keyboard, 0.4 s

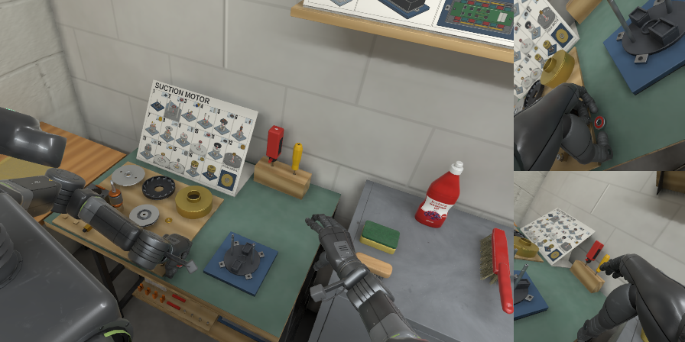R 194 716 579, -23 76 61, -16 -64 75, 96, tips 15 -12 123, 21 106 124, 4 106 125, -13 107 122, -28 104 102. L -162 872 606, -7 100 3, -37 0 -93, 20, tips 16 -22 106, 17 -70 107, 7 -44 74, -10 -40 66, -22 -39 60. Base. Camera 868, 4 64 77, 100 -7 0

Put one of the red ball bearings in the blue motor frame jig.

L> f1 x2 thumb 1 -5 0 index -1 2 0
